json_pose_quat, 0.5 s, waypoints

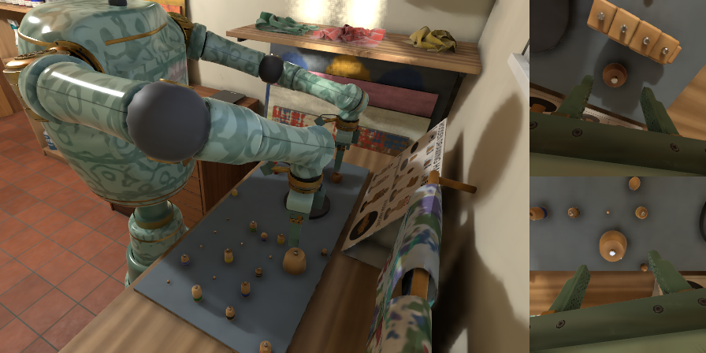R 478 -171 131, -1 0 -100, 7 100 0, 78. L 579 212 94, -1 0 -100, 9 100 0, 63. Base. Camera 482 -671 617, -14 81 -58, 98 19 4
{"right": {"position": [0.478, -0.171, 0.131], "rotation": [0.005, -0.037, -0.999, 0.000], "gripper": 0.078}, "left": {"position": [0.579, 0.212, 0.094], "rotation": [0.007, -0.044, -0.999, 0.000], "gripper": 0.063}, "base": [0.000, 0.000, 0.000]}

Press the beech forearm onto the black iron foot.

{"right": {"position": [0.485, -0.185, 0.094], "rotation": [0.005, -0.046, -0.999, 0.000]}, "left": {"position": [0.584, 0.210, 0.080], "rotation": [-0.001, -0.046, -0.999, 0.000]}}
